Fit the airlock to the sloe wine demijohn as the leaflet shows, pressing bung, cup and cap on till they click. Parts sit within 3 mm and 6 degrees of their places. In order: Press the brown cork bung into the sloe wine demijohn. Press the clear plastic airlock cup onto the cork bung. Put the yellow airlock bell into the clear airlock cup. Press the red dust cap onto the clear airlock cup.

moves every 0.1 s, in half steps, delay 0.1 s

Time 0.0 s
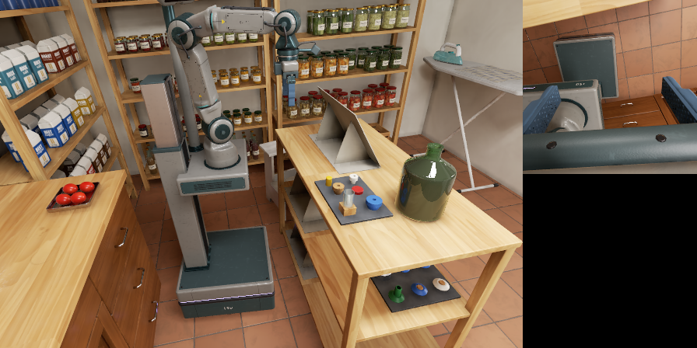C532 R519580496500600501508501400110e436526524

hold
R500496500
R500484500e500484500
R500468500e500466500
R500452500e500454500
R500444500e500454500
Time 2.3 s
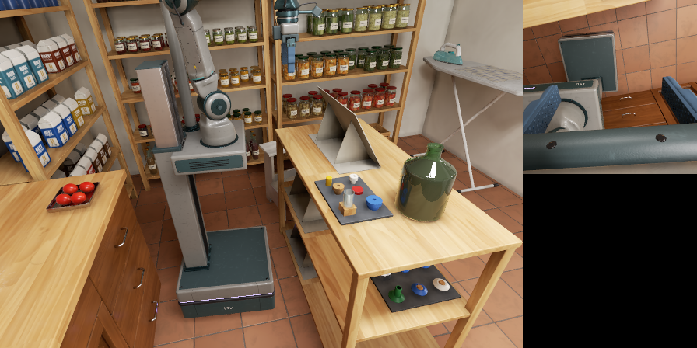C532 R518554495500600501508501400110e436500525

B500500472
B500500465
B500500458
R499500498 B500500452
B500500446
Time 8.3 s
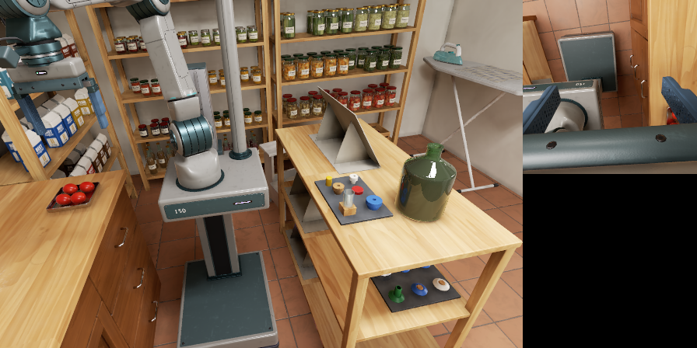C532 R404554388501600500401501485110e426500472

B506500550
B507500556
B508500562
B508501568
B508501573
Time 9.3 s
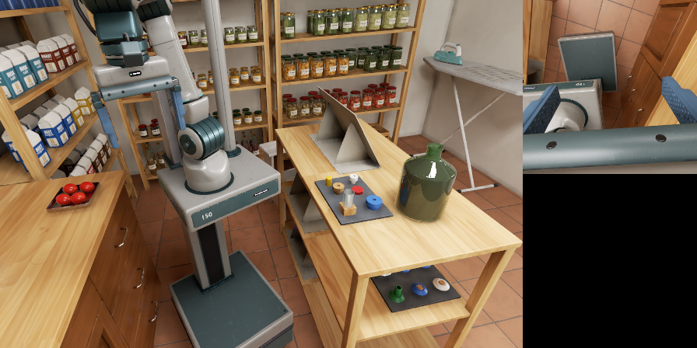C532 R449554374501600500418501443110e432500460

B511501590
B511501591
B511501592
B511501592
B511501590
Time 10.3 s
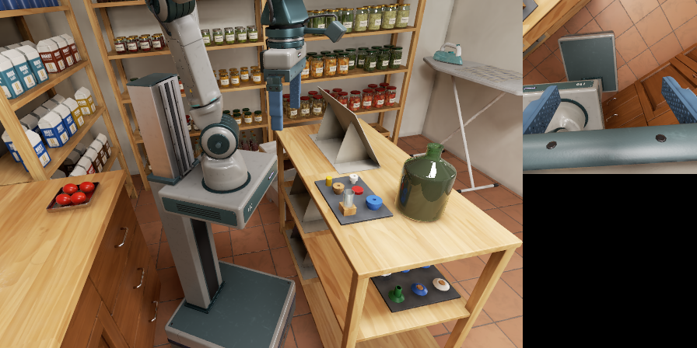C532 R512554390501600500467501406110e448500450

B508501572
B508501566
B508501561
B507501555
R499500499 B506501550
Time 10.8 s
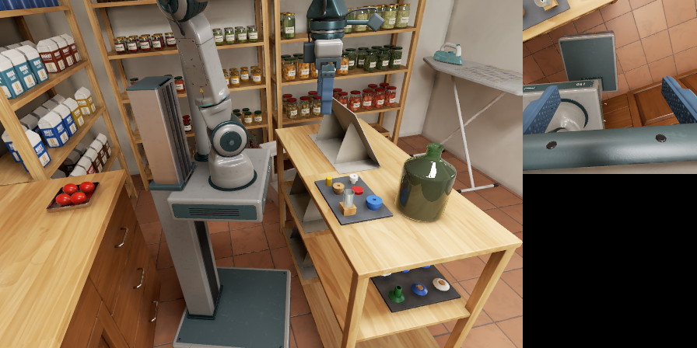C532 R532554407500600500491501400110e455500449

B505501543
B504501536
B503501529
B503501522
B502501515
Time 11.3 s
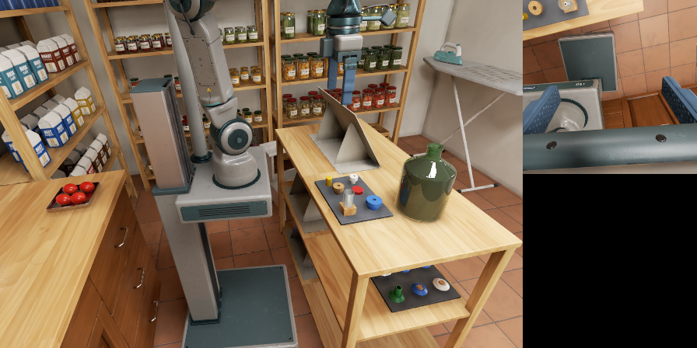C532 R542554419500600501506501400110e460500449

R501500497
R499500498
hold
hold
hold
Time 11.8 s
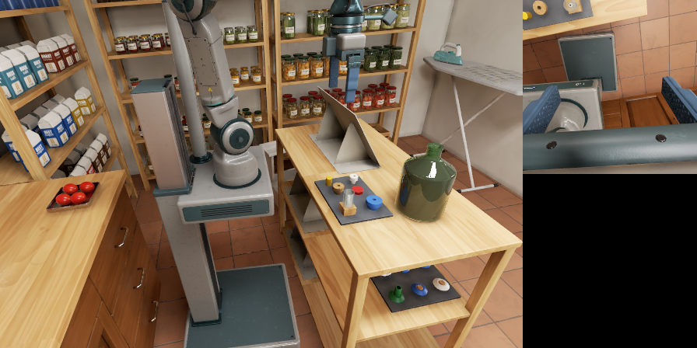C532 R543554421500600501509501400110e461500449

R505520511500502500460 B500500500
R509542525500502500460
R515566543500504500473
R518582552500504500500
R519592558500506500500
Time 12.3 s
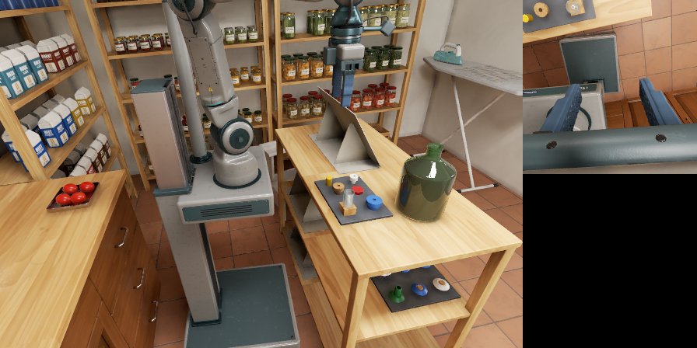C532 R545562426500600501507501400063e461499450

R521594560500506500500
R521594560500506500500
R521594560500506500500
R521594560
R519594558501506497500
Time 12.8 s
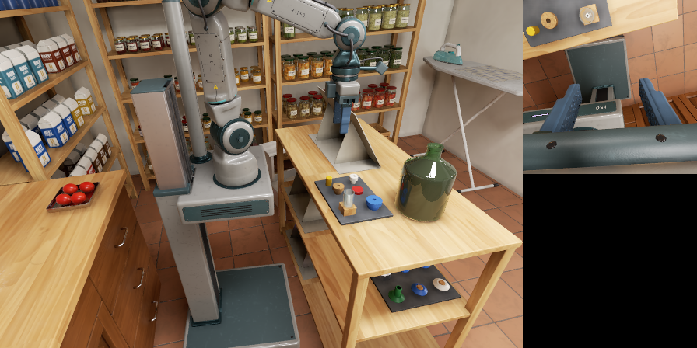C532 R550586441499600500502500400063e469498455

R519594558501506497500
R521594560500506500500
R521594560500506500500
R521594560
R519594558501506497500
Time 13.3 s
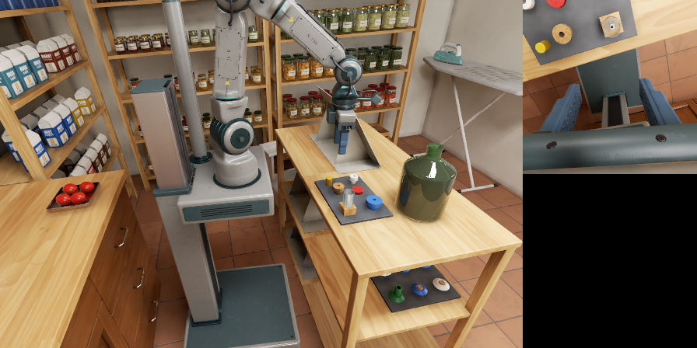C532 R556610456499600500497500400063e486499465

R519594558e584528564
R521594560500506500500
R522592559500506500500
R520590556500506500500
R518584552502504499500
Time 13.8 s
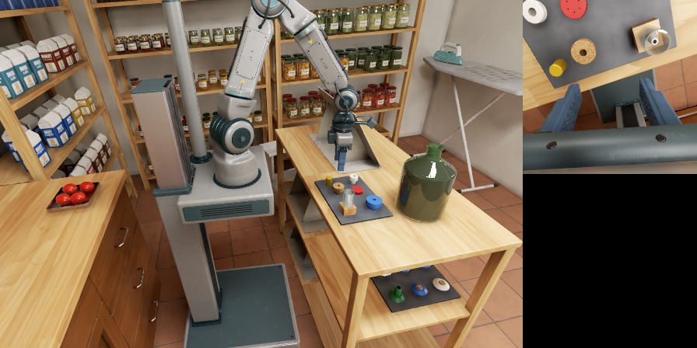C532 R561634471499600500492500400063e508507481

R515566543502504499500
R511546529
R507522515
hold
hold
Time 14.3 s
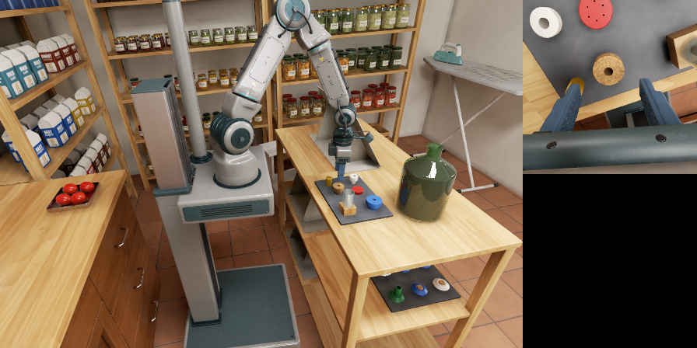C532 R564649480500600500489500401063e521515488

hold
hold
R500518500
R500536500
R500552500
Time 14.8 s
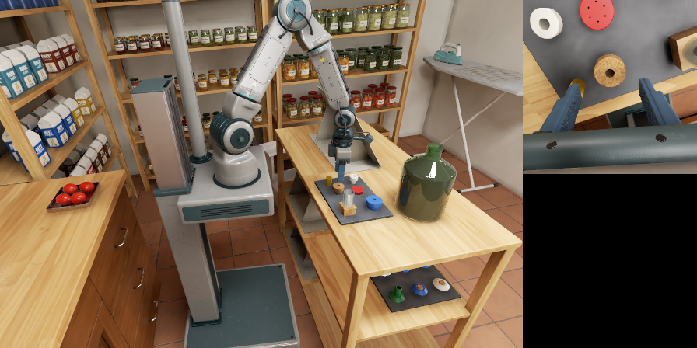C532 R564651480500600500489500401063e522515488

R500552500
R500546500
R500536500
R500522500499500498500
hold
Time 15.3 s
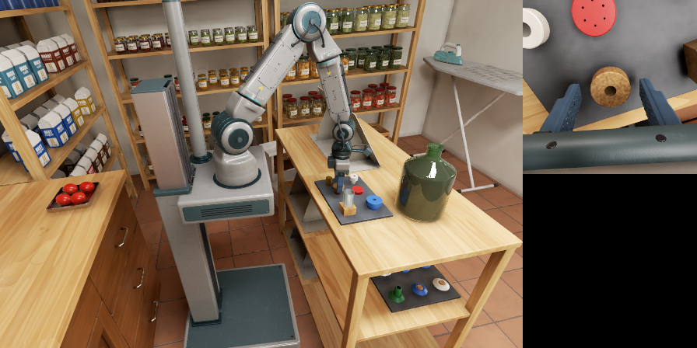C532 R565663481500600500489500401063e532523488

hold
hold
R500500500500500500460
R500500500500500500460
R500500500500500500460
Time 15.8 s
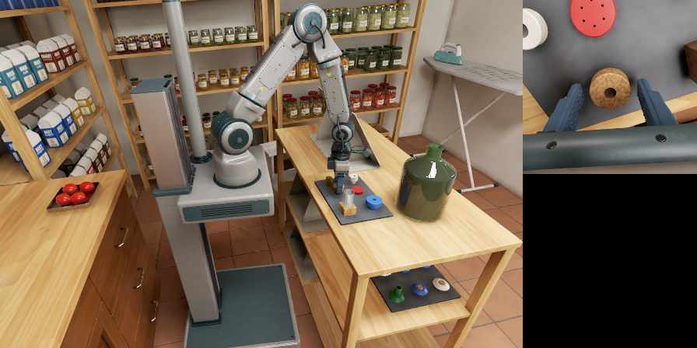C532 R565663481500600500489500401044e532523488

R500498500500500500490
R500494500500500500490
R500474500500500500490
R502450499
R513420494
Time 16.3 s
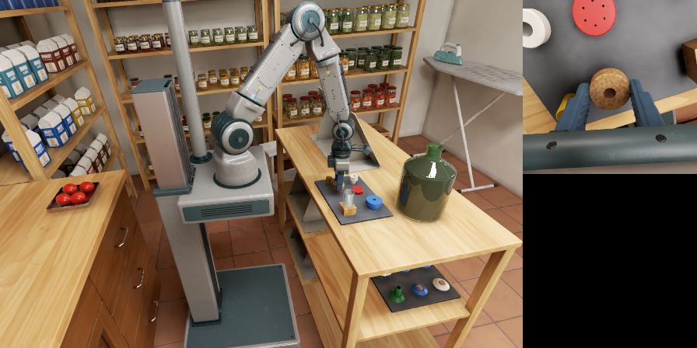C532 R565660481500600500489500401042e531522488

R527402490
R550398481
R564406475
R575412470
R577412469
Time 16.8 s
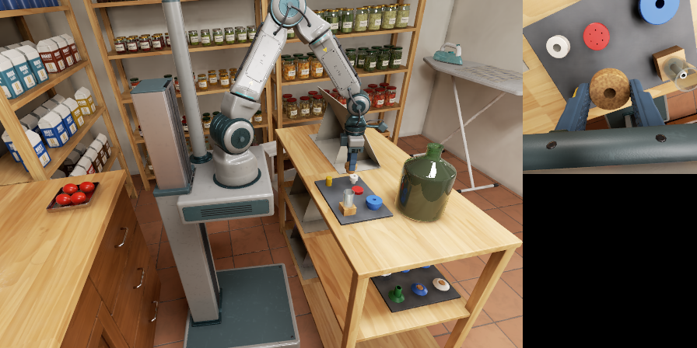C532 R575636476500600500489500401042e518513486

R577412469e502500492
R575414470
R577414472
R577414472
R577414469501500502500
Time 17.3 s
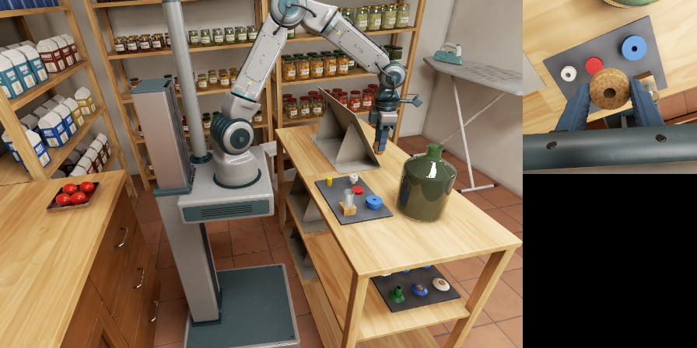C532 R594614469500600500489500401042e518512483

R580418470
R583424468
R588432467
R593444464
R593458464
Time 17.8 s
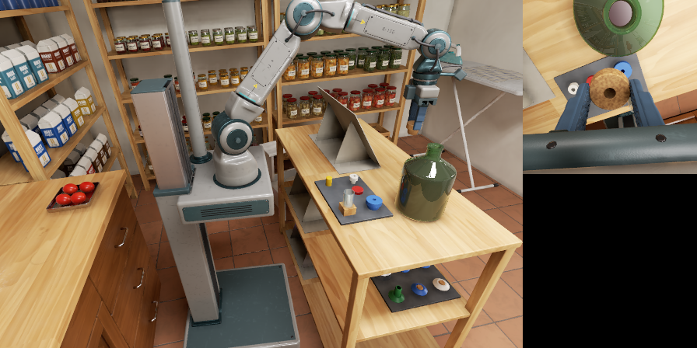C532 R615594460499600500489500401042e529519479

R578476471
R556488480
R529496489
hold
hold
